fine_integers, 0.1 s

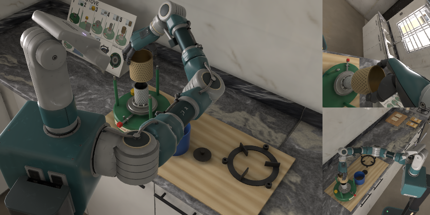R 639 9 324, 25 13 -96, -49 87 -1, 81, tips 15 0 124, 23 96 125, 6 96 125, -10 43 56, -22 42 51. Base. Camera -463 -373 1150, 71 20 -68, 26 -96 0
63893,928,32419,-7303,27659,974,8126,1507,1,12450,2337,9619,12535,609,9634,12513,-1021,4287,5593,-2198,4151,5099,0,0,0

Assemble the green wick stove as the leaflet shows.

64727,1720,29074,-7267,27578,958,6636,1562,2202,12453,2201,8328,12645,635,8739,12471,-1056,4235,5564,-2142,4109,5135,0,0,-3
